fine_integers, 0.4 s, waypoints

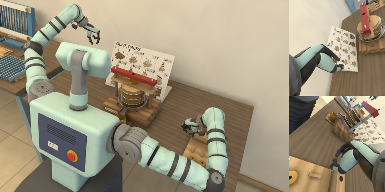R 413 -367 874, 0 0 -100, 32 95 0, 4, tips 15 26 90, 16 49 92, 5 38 54. L 579 301 1119, -1 0 -100, -65 76 1, 6, tips 13 -26 104, 13 -53 105, 6 -36 62. Base. Camera -395 -504 1720, 71 34 -62, 46 -88 5
41300,-36741,87398,5026,30997,-66,403,1460,2645,9031,1591,4852,9158,524,3763,5412,57873,30126,111900,10854,-29409,-106,635,1316,-2574,10426,1275,-5299,10528,567,-3638,6243,0,0,0

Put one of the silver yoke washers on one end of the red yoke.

43532,-24834,95744,5257,31026,-221,10,1481,2938,8903,1630,4557,9025,525,3765,5402,57911,30182,111879,10850,-29402,-78,682,1317,-2560,10426,1260,-5300,10524,562,-3628,6241,-5,5,-3
